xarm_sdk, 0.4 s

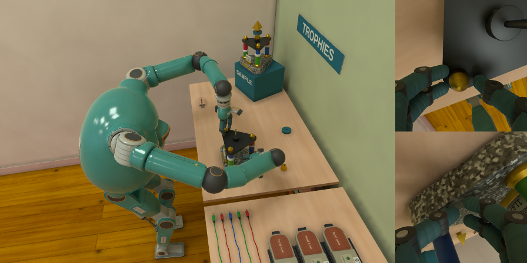R 536 -105 58, -33 64 -70, -93 -8 36, 3, tips 0 -11 145, 12 10 147, -12 10 147. L 453 9 176, -1 0 -100, -47 -88 0, 27, tips 0 22 146, 12 -22 146, -12 -22 147. Base. Camera 323 -967 1056, 0 75 -66, 99 -10 -11
right.set_servo_cartesian([536.4, -104.7, 58.4, 152.7, 38.0, -102.9])
right.set_gripper_position(23)
right.move_thumb(0.0, -10.5, 144.7)
right.move_index(11.5, 10.3, 146.8)
right.move_middle(-11.5, 9.7, 146.8)
left.set_servo_cartesian([452.8, 9.0, 175.6, 179.9, 0.3, -28.2])
left.set_gripper_position(184)
left.move_thumb(0.0, 22.4, 145.7)
left.move_index(11.5, -21.8, 146.4)
left.move_middle(-11.5, -22.0, 147.1)
base.move(0.0, 0.0, 0.0)

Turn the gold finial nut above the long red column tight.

right.set_servo_cartesian([535.8, -106.2, 53.3, 152.4, 37.5, -103.1])
right.set_gripper_position(80)
right.move_thumb(0.0, -18.5, 147.4)
right.move_index(11.5, 9.6, 147.0)
right.move_middle(-11.5, 9.6, 146.8)
left.set_servo_cartesian([454.7, 10.3, 175.7, 179.9, 0.3, 22.0])
left.set_gripper_position(185)
left.move_index(11.5, -22.0, 146.4)
left.move_middle(-11.5, -22.2, 147.1)
base.move(0.2, -0.1, 0.0)
